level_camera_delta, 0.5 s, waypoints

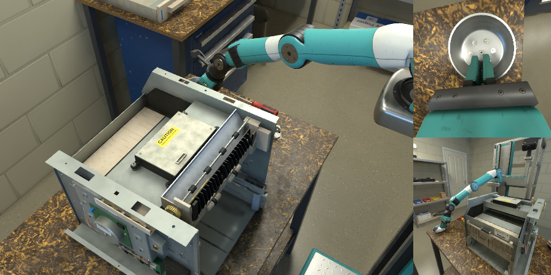R -16 912 1083, -42 87 26, 53 0 85, 8. Camera 941, 0 73 68, 100 0 0

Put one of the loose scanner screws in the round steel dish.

R500500500500500500504
